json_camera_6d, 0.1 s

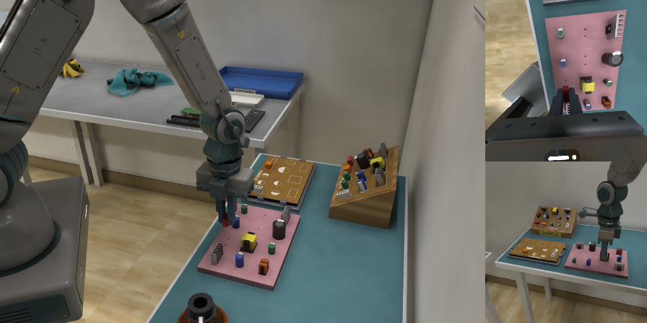R -34 121 875, 2 87 49, 94 15 -31, 11. Camera 616, -2 -87 -49
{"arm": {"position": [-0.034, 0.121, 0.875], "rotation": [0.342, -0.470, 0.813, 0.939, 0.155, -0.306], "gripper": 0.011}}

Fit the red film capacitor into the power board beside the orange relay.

{"arm": {"position": [-0.021, 0.099, 0.904], "rotation": [0.342, -0.468, 0.815, 0.940, 0.157, -0.304], "gripper": 0.000}}
